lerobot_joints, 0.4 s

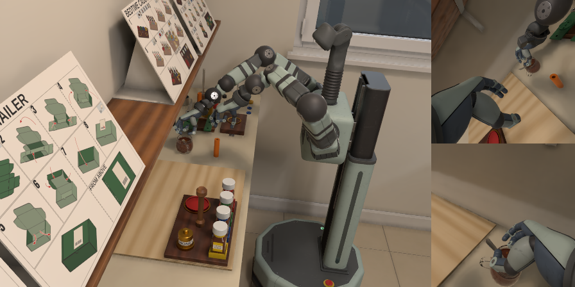R joints 127 3 45 82 14 -4 14, 603 100 89, -2 59 -81, 100 6 2, 12, tips 14 22 91, 14 57 92, 6 37 62, -8 34 55. L joints 161 41 59 118 72 -19 -18, 442 198 211, 0 0 -100, -100 1 0, 46, tips 13 -10 104, 20 -69 106, 5 -69 105, -9 -34 55. Torso joints 533. Base. Camera 330 1644 977, 8 -86 -51, -99 -13 6
{"right_j1.pos": 127.4, "right_j2.pos": 2.5, "right_j3.pos": 44.6, "right_j4.pos": 82.3, "right_j5.pos": 13.8, "right_j6.pos": -4.2, "right_j7.pos": 14.1, "right_grip.pos": 15, "right_thumb_x.pos": 14.2, "right_thumb_y.pos": 22.4, "right_thumb_z.pos": 90.9, "right_index_x.pos": 14.3, "right_index_y.pos": 56.8, "right_index_z.pos": 91.5, "right_middle_x.pos": 5.6, "right_middle_y.pos": 36.9, "right_middle_z.pos": 62.4, "right_ring_x.pos": -8.1, "right_ring_y.pos": 33.7, "right_ring_z.pos": 55.0, "left_j1.pos": 161.1, "left_j2.pos": 41.4, "left_j3.pos": 59.2, "left_j4.pos": 117.6, "left_j5.pos": 72.1, "left_j6.pos": -18.8, "left_j7.pos": -18.2, "left_grip.pos": 58, "left_thumb_x.pos": 13.0, "left_thumb_y.pos": -9.6, "left_thumb_z.pos": 104.5, "left_index_x.pos": 19.9, "left_index_y.pos": -68.6, "left_index_z.pos": 105.5, "left_middle_x.pos": 5.2, "left_middle_y.pos": -68.8, "left_middle_z.pos": 105.2, "left_ring_x.pos": -8.7, "left_ring_y.pos": -34.2, "left_ring_z.pos": 55.4, "t1.pos": 533.3, "forward.pos": 0.0, "left.pos": 0.0, "turn_left.pos": 0.0}

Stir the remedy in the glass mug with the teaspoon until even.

{"right_j1.pos": 125.3, "right_j2.pos": 1.2, "right_j3.pos": 44.7, "right_j4.pos": 81.3, "right_j5.pos": 13.4, "right_j6.pos": -2.5, "right_j7.pos": 14.7, "right_grip.pos": 15, "right_thumb_x.pos": 14.2, "right_thumb_y.pos": 21.4, "right_thumb_z.pos": 91.0, "right_index_x.pos": 14.1, "right_index_y.pos": 57.2, "right_index_z.pos": 91.4, "right_middle_x.pos": 5.6, "right_middle_y.pos": 37.0, "right_middle_z.pos": 62.6, "right_ring_x.pos": -8.1, "right_ring_y.pos": 33.8, "right_ring_z.pos": 54.9, "left_j1.pos": 161.1, "left_j2.pos": 41.4, "left_j3.pos": 59.2, "left_j4.pos": 117.6, "left_j5.pos": 72.1, "left_j6.pos": -18.8, "left_j7.pos": -18.2, "left_grip.pos": 58, "left_thumb_x.pos": 12.9, "left_thumb_y.pos": -9.8, "left_thumb_z.pos": 104.5, "left_index_x.pos": 19.9, "left_index_y.pos": -68.8, "left_index_z.pos": 105.5, "left_middle_x.pos": 5.1, "left_middle_y.pos": -68.6, "left_middle_z.pos": 105.1, "left_ring_x.pos": -8.7, "left_ring_y.pos": -34.2, "left_ring_z.pos": 55.5, "t1.pos": 533.3, "forward.pos": 0.0, "left.pos": 0.0, "turn_left.pos": 0.0}
